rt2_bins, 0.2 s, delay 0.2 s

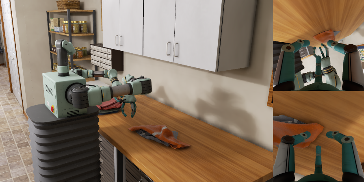R 464 -26 111, -3 -14 -99, 17 98 -14, 50, tips 0 -34 147, 29 17 147, -29 16 147. L 528 197 160, -2 -75 -67, 100 -3 0, 57, tips 0 36 147, 31 -18 147, -32 -18 146. Base. Camera -417 -1452 765, 53 80 -28, 84 -55 1

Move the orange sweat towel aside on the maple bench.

0 131 128 121 130 127 128 118 128 121 128 134 132 128 122 131 128 128 128 128 128 128 128 154 128 128 128 128 128 128 128 128 128 128 128 128
